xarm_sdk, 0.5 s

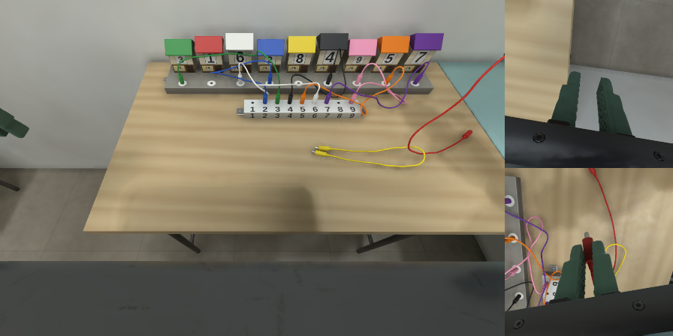R 556 -448 235, 3 -15 -99, -95 -30 1, 10. L 435 391 183, 8 0 -100, 8 100 0, 20. Base. Head 0 60. Camera 212 0 446, 50 0 -87, 0 -100 0
right.set_servo_cartesian([555.8, -448.2, 234.6, 179.2, -8.9, -72.4])
right.set_gripper_position(75)
left.set_servo_cartesian([435.4, 390.7, 182.8, 179.9, 4.6, 175.2])
left.set_gripper_position(153)
base.move(0.0, 0.0, 0.0)
head.move(0.1, 60.3)

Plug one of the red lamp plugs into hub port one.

right.set_servo_cartesian([553.7, -429.8, 295.1, 179.2, 8.8, -78.5])
right.set_gripper_position(0)
left.set_servo_cartesian([435.4, 390.8, 183.0, 179.9, 4.6, 175.2])
base.move(0.0, -0.1, 0.0)
head.move(-0.1, 60.2)
